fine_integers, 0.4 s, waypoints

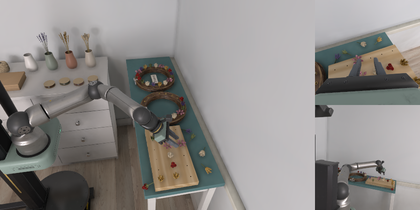R 756 -181 123, 69 -17 -71, -24 -97 0, 38. Base. Camera 541 -793 928, 14 73 -67, 98 -17 2
75602,-18109,12324,27990,-3486,11641,3766,0,0,0

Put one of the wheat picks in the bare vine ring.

72735,-31472,10606,27011,-5906,11175,3766,-10,0,0
